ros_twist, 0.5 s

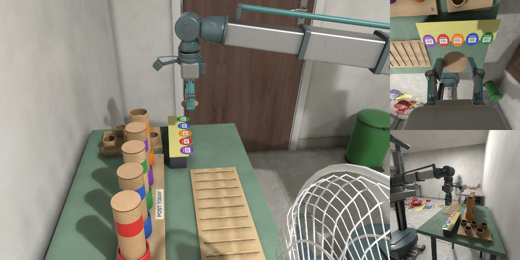R 856 -163 172, 0 0 -100, 0 -100 0, 52. Base. Camera 923 722 599, -8 -85 -51, -100 9 0

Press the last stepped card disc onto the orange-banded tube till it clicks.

twist: {linear: {x: 0.176, y: 0.119, z: 0.090}, angular: {x: 0.01, y: 0.01, z: 0.00}}
gripper: {position: 0.044}
cmd_vel: {linear: {x: 0.000, y: 0.000}, angular: {z: 0.000}}
